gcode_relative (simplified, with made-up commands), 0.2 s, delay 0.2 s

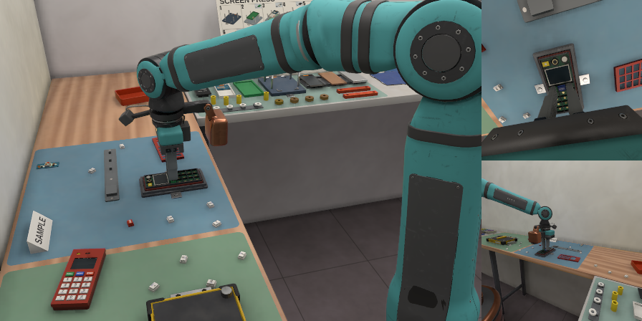R 577 -277 855, 0 0 -100, 44 -90 0, 19. Camera 267 543 1372, 16 -86 -49, -98 -18 0

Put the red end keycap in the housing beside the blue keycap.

G91 G1 X0.7 Y1.6 Z8.0 A-0.2 B0.1 C0.3 S18.9
